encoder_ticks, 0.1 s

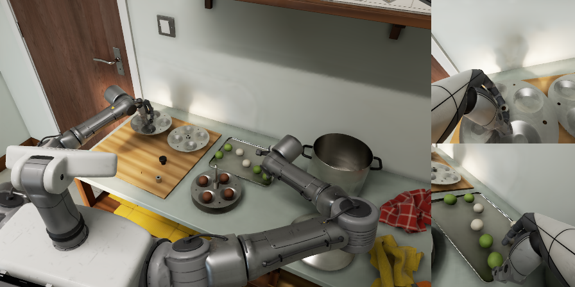R joints 63 76 -72 109 63 -45 55, 690 -331 876, -2 15 -99, 99 12 -1, 30, tips 13 19 134, 16 83 136, 7 47 80, -11 44 71. L joints 60 38 -41 68 53 -60 45, 865 234 878, 3 -33 -94, -100 -10 0, 5, tips 17 -35 122, 18 -65 124, 7 -48 67, -11 -47 60. Torso joints 629. Base. Camera -237 -385 1768, 74 21 -64, 27 -96 -1
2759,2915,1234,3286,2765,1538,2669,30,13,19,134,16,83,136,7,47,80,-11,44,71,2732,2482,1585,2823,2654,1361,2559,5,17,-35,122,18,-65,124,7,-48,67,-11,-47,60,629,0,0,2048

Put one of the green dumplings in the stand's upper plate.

2758,2917,1235,3289,2756,1537,2674,30,14,18,134,16,83,136,7,47,80,-11,44,72,2710,2510,1583,2966,2651,1313,2621,0,17,-44,119,20,-56,120,7,-48,67,-11,-46,60,628,0,0,2048
